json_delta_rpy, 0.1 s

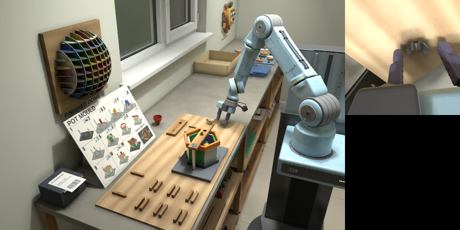R -114 -406 45, 26 -17 -95, -56 -83 0, 50. Base. Camera 1232 -65 784, -80 -38 -45, -42 91 -2

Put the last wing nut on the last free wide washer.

{"arm": {"position": {"x": -0.7, "y": -0.4, "z": -5.6}, "rotation": {"roll": 0.1, "pitch": 0.3, "yaw": 0.0}}}
